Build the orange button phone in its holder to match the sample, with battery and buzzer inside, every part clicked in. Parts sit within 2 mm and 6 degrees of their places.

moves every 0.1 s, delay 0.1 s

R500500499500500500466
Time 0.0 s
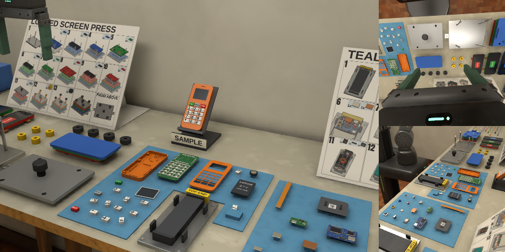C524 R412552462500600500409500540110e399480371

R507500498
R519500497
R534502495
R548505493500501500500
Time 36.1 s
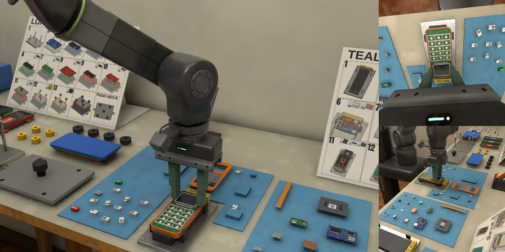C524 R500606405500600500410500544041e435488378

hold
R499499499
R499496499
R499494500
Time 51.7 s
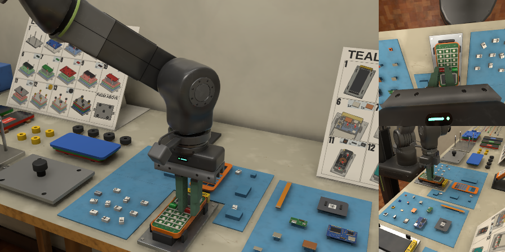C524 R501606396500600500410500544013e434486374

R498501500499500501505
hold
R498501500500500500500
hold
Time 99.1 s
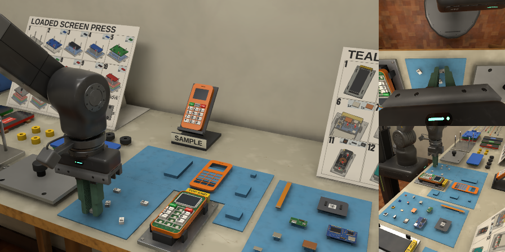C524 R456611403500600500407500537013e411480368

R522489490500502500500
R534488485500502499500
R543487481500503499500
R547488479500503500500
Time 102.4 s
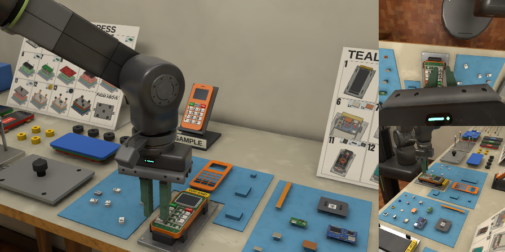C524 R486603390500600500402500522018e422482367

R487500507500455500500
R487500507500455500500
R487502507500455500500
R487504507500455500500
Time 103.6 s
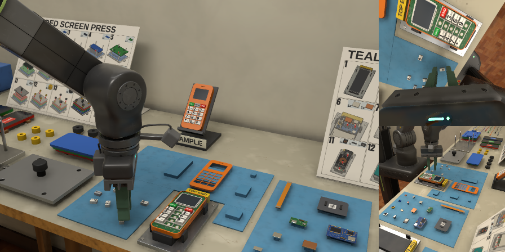C524 R471609398500600500509500400022e417481369

hold
hold
R499506500500500500500
R498511500
R498508500
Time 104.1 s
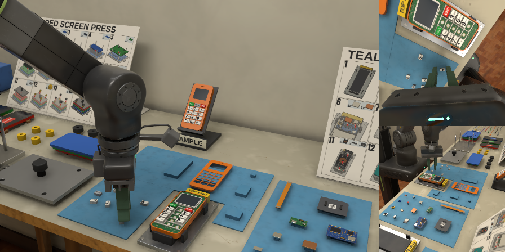C524 R471610398500600500510500400022e418481370

R499503500500500500489
hold
hold
hold
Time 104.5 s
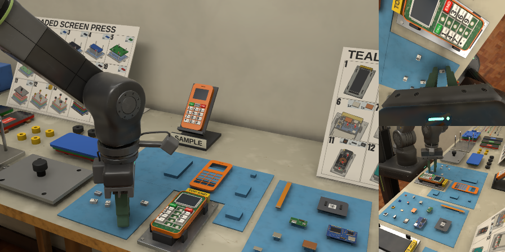C524 R471613398500600500510500400013e419482371

R500498500500500500493
R500494500500500500493
R500491499500501500494
R503491497500510500500
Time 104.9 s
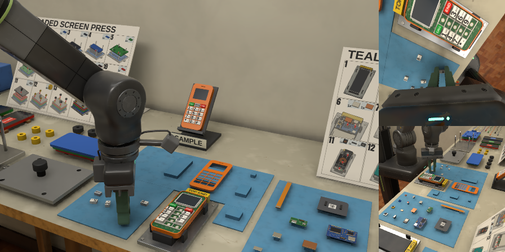C524 R471611398500600500510500400013e419482370

R508492495500522500500
R513491493500533500500
R516489491500541500500
R517488490500545500500
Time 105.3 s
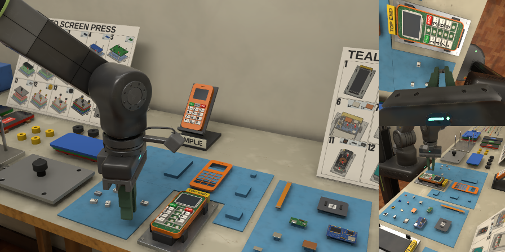C524 R475608396500600500479500402013e418481368

R518489490500546500500
R518491490499545500500
R518494491499545500500
R517496491500545499500
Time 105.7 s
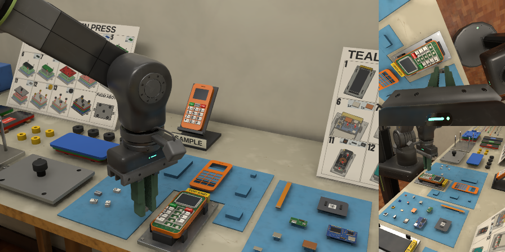C524 R483603392500600500422500438013e420481367

R517498490500546499500
R517499490500546500500
R517500491500544500500
R514501492500537500500
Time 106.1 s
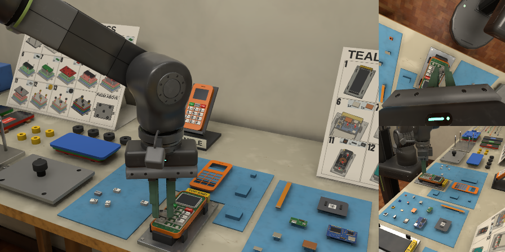C524 R490602388500600500400500503013e424482367

R510502494500527500500
R505502497499514500500
hold
R499499500500501499500
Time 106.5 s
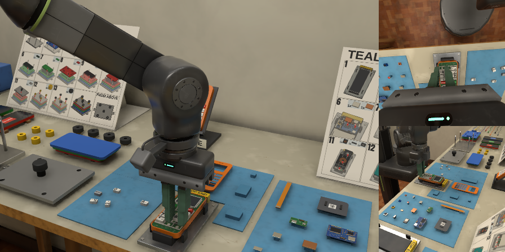C524 R495603385500600500410500543013e428483367

hold
hold
R499502500
R498504500
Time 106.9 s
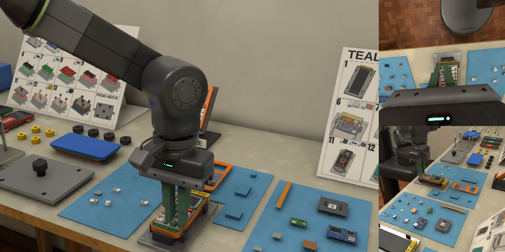C524 R495603385501600500410501544013e428483367

R498509500
R499512500
R500509500
hold
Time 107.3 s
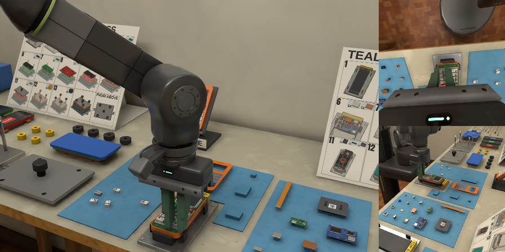C524 R495606385500600500410500544013e430484368

R499504500500500500500
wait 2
R499501500
R500499500500500500515
R500498500500500500505
hold
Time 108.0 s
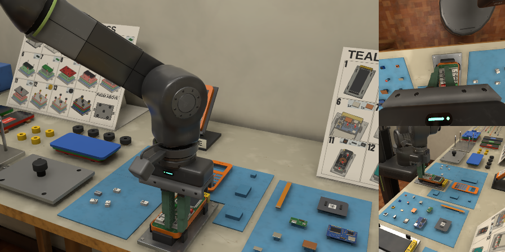C524 R495606385500600500410500544014e430484368

hold
hold
hold
R499499500
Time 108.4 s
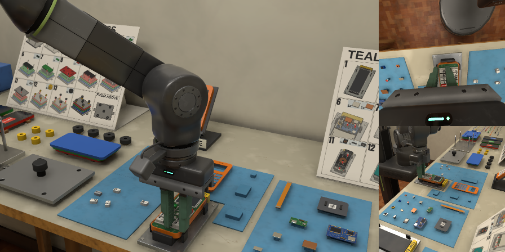C524 R495606385500600500410500544018e429484368

R500495502
R501492503
R506494500
R510499496
R507505496
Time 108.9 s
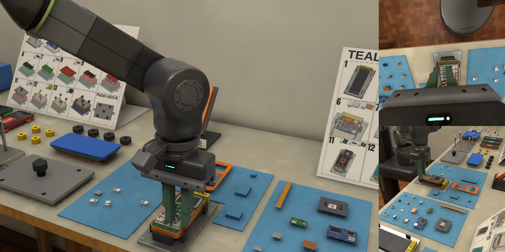C524 R497603386500600500410500544018e429484368

R502509498
hold
R499505500
hold
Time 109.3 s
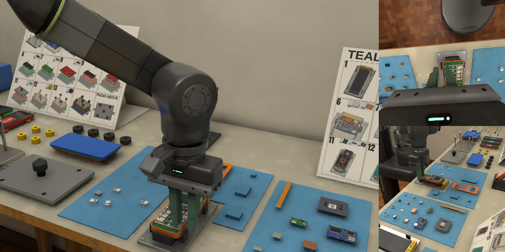C524 R499605385500600501410500544018e432484368

hold
R499498500
R498493501
R490491507
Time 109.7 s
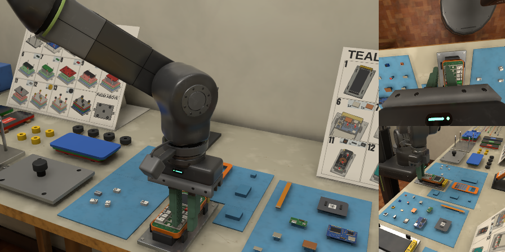C524 R499605385500600501410500544018e431485368

R480494515500500500504
R470497523
R463499529
R460501532
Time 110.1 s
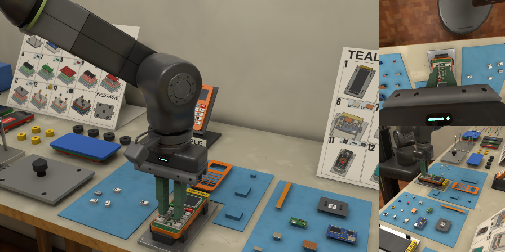C524 R491602391500600500410500544018e425483368

R460503532500501500500
R461505532
R460507531
R460509531
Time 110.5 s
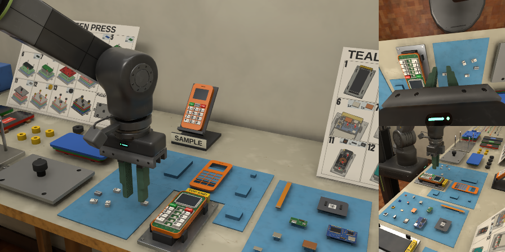C524 R472604407501600499411501545022e415481370

R462510531
R468510526
R476508519
R487504510
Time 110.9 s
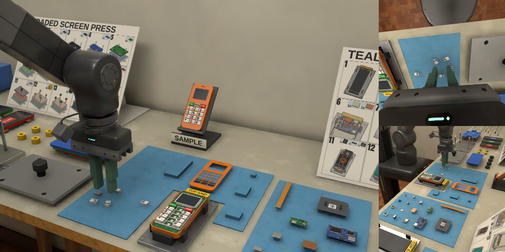C524 R458608418501600500411501545022e413481374

R496501503
hold
hold
R500506500
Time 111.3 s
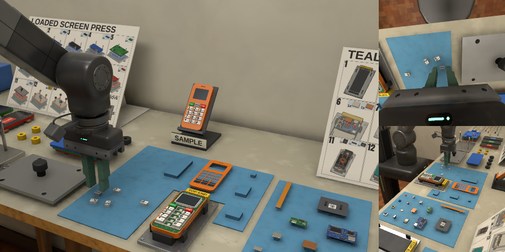C524 R455609420500600500411500545022e412482375

R500511499
R500508499
R500503500
hold
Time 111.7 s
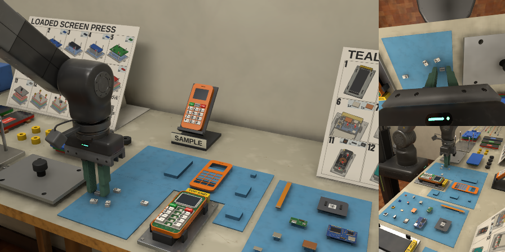C524 R455612420500600500411500545022e413482378

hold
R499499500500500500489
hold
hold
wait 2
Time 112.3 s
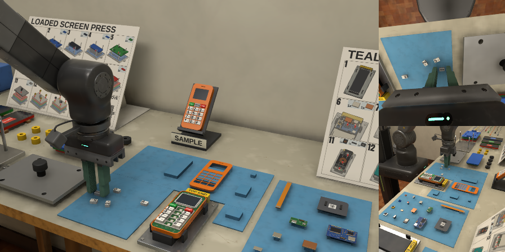C524 R455612420500600500411500545020e413483378

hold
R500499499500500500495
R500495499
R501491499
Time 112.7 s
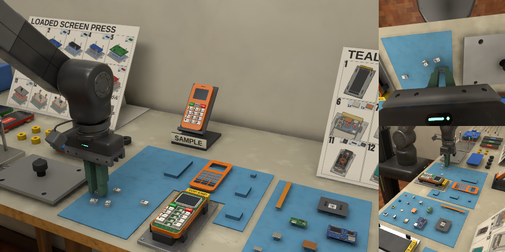C524 R455612420500600500411500545013e413482378

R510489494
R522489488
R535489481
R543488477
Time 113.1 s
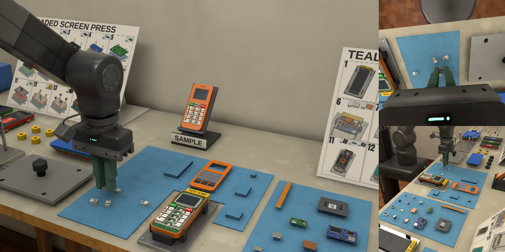C524 R462607417500600500411500545014e414482374

R546489475
R547490475499499499500
R547493475
R545496476
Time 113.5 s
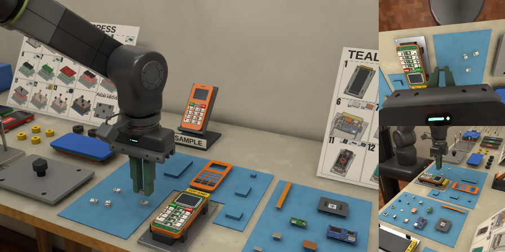C524 R482603406500600500410500544013e420482372

R538499480
R528501485
R514501492
R504500498
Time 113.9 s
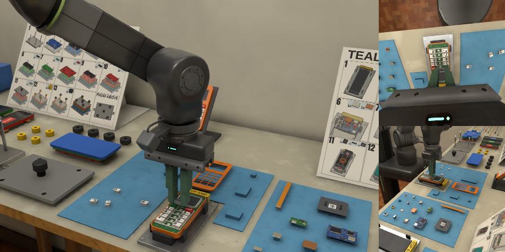C524 R497603398500600500410500544013e430485373

hold
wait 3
R498499499
hold
hold
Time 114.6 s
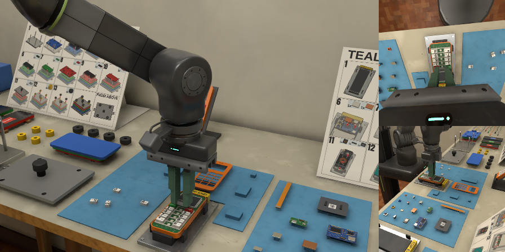C524 R497603398500600500410500544013e430485373

hold
R499501500
R499503500
R499504500
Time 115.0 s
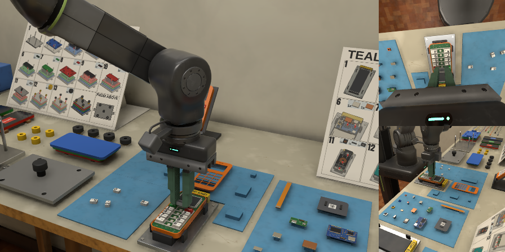C524 R497603398500600500410500544013e430485373

R499504500
R499503500
R499501500501500500515
R499500500501500500505
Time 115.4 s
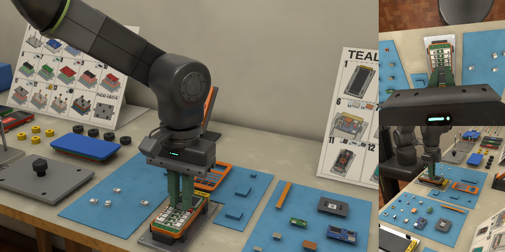C524 R497605398500600500410500544013e431485374

hold
hold
R500499500
R500497500
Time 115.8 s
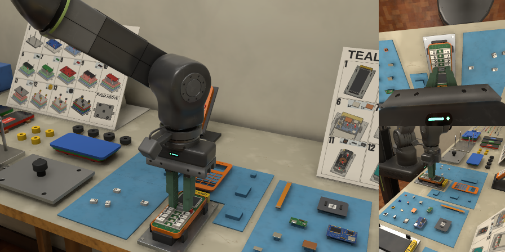C524 R497605398500600500410500544018e431485373

R498495500
R493496502
R489499505
R491504504
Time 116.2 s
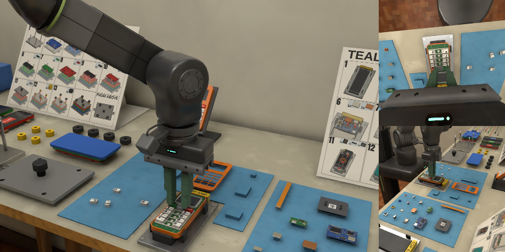C524 R495604399500600500410500544018e430485373

R496509501
R499507499
hold
hold
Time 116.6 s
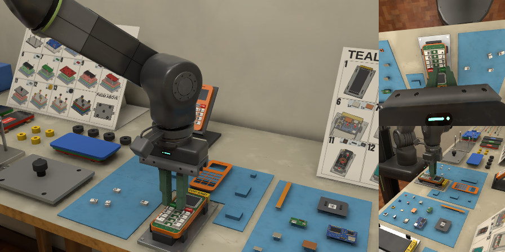C524 R494605399501600501410500544018e429485373

R499498500
R498492500500499501500
R488492503500495500500
R476497507500491500503
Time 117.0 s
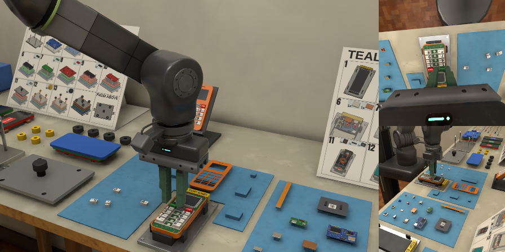C524 R493603400500600500410500543018e429485373

R464501511500487500500
R455505514500483500500
R451508515500481500500
R453510515500482500496
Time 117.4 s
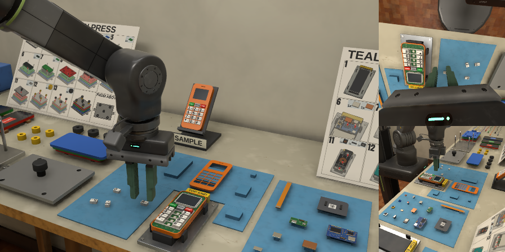C524 R477605405500600500402500522021e420482371

R461511512500485500500
R471510509500489501500
R484505505500494501506
hold
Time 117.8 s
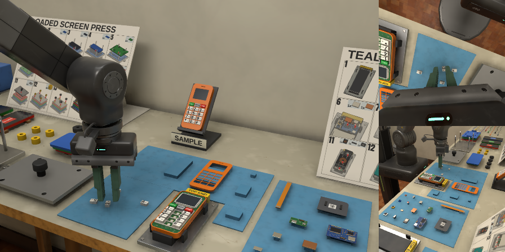C524 R461609410500600500400500501017e413481372

hold
hold
hold
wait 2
R500506499
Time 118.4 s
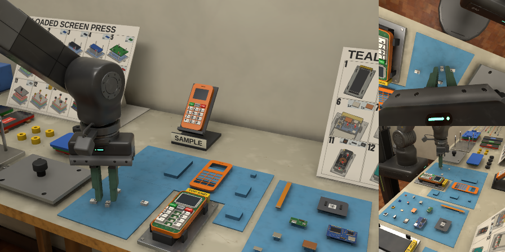C524 R461609410500600500400500501017e413481371

R500511499
R499508500
R499503500501499500491
hold
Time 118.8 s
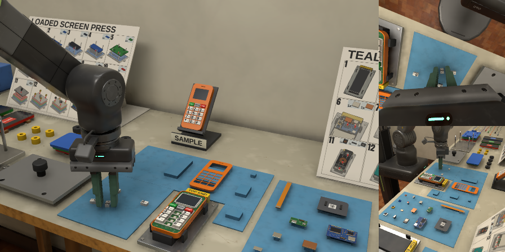C524 R461612410500600500400500501017e415482374

R500500500500500500500
hold
R500499500500500500497
R500494500
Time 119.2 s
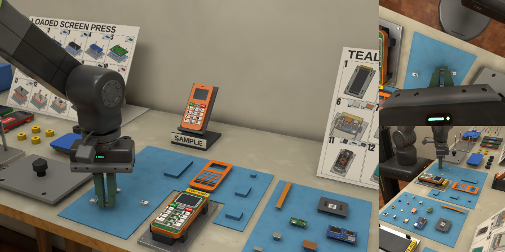C524 R461612410500600500400500500008e415482374

R500490499500502500500
R505491497500510500500
R512493495500520500500
R518493492500531500500
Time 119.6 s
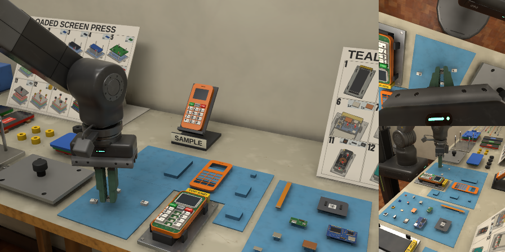C524 R463609409500600500401500511008e414481372

R522491490500540500500
R524491489500543500500
R525493489499543500500
R525493490499543500500
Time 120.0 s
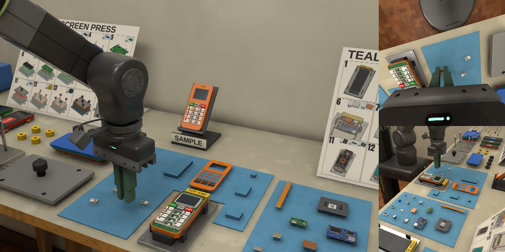C524 R473605405500600501424499565008e417481370

R525493490500543499500
R524494489500543499500
R524494489500543500500
R524495490500543500500
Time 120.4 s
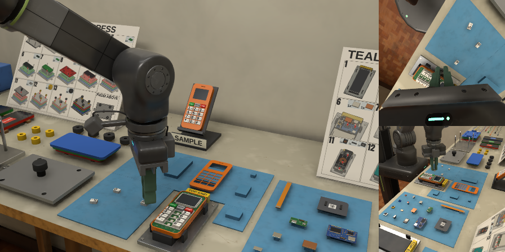C524 R484603400500600500480500598008e421482370

R523497490499542500500
R519500491499535500500
R514502493500526499500
R507502497500514499500
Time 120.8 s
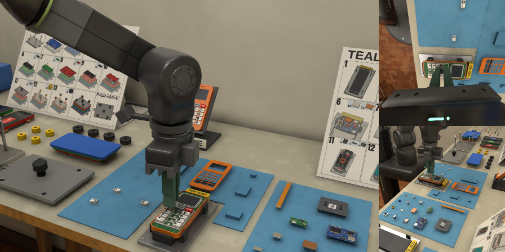C524 R493602396500600500537500593008e427484371

R502500499
hold
hold
R498502500
R498504500
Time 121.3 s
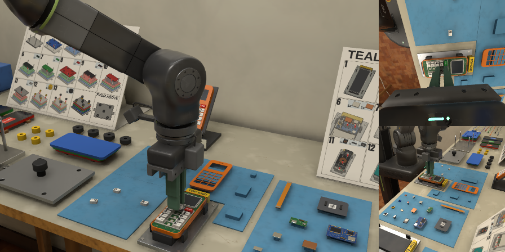C524 R495602396500600500544500590008e428484371

R499504500
R499503500
R499502500
R499501500500500500505
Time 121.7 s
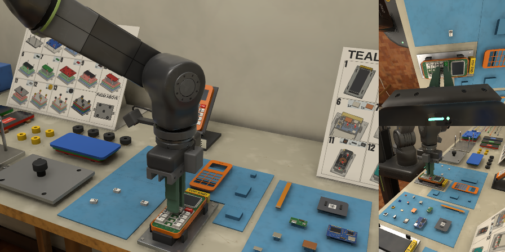C524 R495604396500600500544500590008e429485372

hold
hold
hold
hold
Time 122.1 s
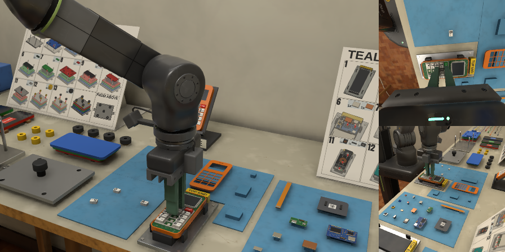C524 R495605396500600500544500590013e429485372

R501497499
R503495497
R500496493
R496500491
R496505494
